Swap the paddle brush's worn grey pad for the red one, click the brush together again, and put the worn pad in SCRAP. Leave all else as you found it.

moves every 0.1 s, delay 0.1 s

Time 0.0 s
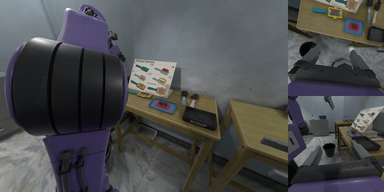C529 R593571292419507558557485581094e605537188 L473534370527590534586493450094e484511276 E547529

hold
E491503
E468509
E435519
E401529
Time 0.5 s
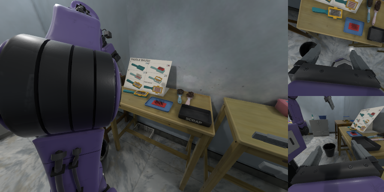C530 R588571298415507553551485585094e608536196 L463533367525590536590493457094e481511275 E543530

E375537
E361541
E361541
E375536
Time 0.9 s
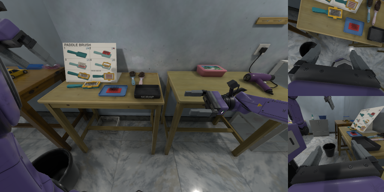C540 R533567336400507495494485599094e607532263 L391529322500590544599493515094e458507256 E508540

E401529
E437518
hold
hold
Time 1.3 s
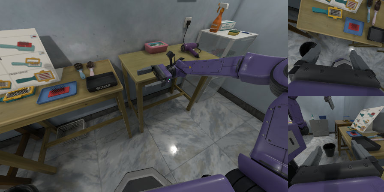C546 R496565341407507463462485591094e590530296 L366527282486590541588493546094e451505241 E489546

hold
hold
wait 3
R500497500 L500497500
R500491500e500491500 L500491500e500491500
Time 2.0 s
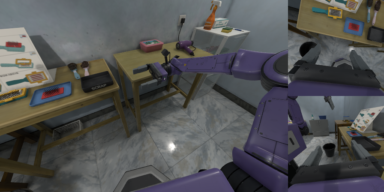C546 R494565341408507461460485590094e588530298 L365527279485590541587493548094e451505240 E488546

R500483500e500483500 L500483500e500483500
R500476500e500476500 L500476500e500476500
R500471499e500474499 L500471499e498475499
R500470500e501474498 L500470500e498475498
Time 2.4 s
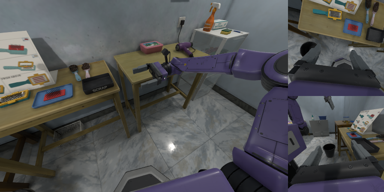C546 R494564341408507461460485590094e588530298 L365527279485590541587493548094e451505240 E488546

R500473500e501475499 L500473500e499476499
R500476500e500476500 L500476500e500476500
R500477500e500476500 L500477500e501476500
R500477500e500476500 L500477500e501476500
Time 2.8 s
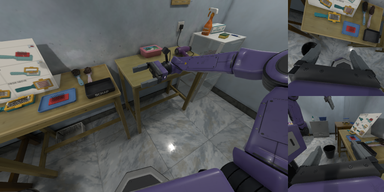C546 R494563341408507461460485590094e588529298 L365525279485590541587493548094e450503239 E488546

R500476500e500476500 L500476499e500476500
R500476500e500476500 L500476500e500476500
R500476500e500476500 L500476500e500476500
R500477500e500476500 L500477500e500476500
